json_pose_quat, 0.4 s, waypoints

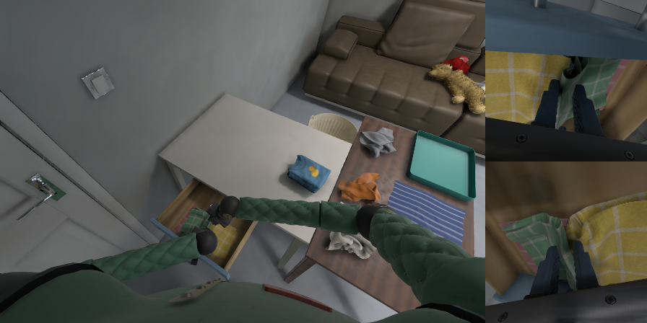R 493 189 709, 3 46 -89, -44 -79 -42, 18. L 416 227 709, 36 30 -89, 37 83 42, 18. Base. Head 6 53. Camera 133 11 1689, 59 6 -80, 10 -100 0
{"right": {"position": [0.493, 0.189, 0.709], "rotation": [0.233, -0.945, 0.224, 0.041], "gripper": 0.018}, "left": {"position": [0.416, 0.227, 0.709], "rotation": [0.143, 0.225, 0.945, 0.190], "gripper": 0.018}, "base": [0.000, 0.000, 0.000], "head": [0.098, 0.929]}

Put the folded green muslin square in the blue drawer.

{"right": {"position": [0.479, 0.163, 0.715], "rotation": [0.188, -0.954, 0.229, 0.054]}, "left": {"position": [0.403, 0.201, 0.715], "rotation": [0.133, 0.227, 0.954, 0.142]}}
